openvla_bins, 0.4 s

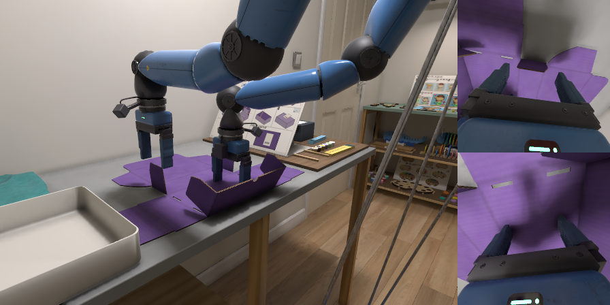R 5 81 781, -1 96 28, 70 20 -69, 93. L -186 15 728, 0 96 28, -69 -20 69, 94. Base. Camera 311, 0 -96 -28

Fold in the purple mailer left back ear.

128 128 128 128 128 128 255 133 161 134 128 128 128 255 128 128 128
